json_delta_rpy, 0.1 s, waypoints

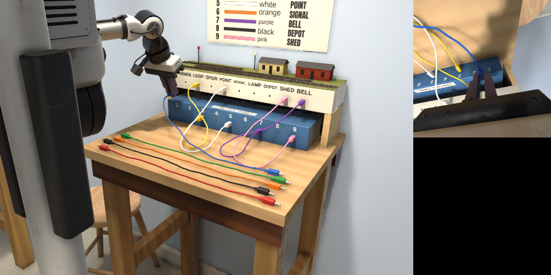R 777 223 119, 43 1 -90, -2 100 1, 11. Base. Camera -59 -447 407, 77 50 -38, 55 -84 1

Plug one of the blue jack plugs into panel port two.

{"arm": {"position": {"x": 5.7, "y": -1.4, "z": -45.9}, "rotation": {"roll": 0.0, "pitch": -0.3, "yaw": 0.6}, "grip": 0.00}, "base": {"forward": 0.0, "left": -0.2, "turn_left": 0.0}}
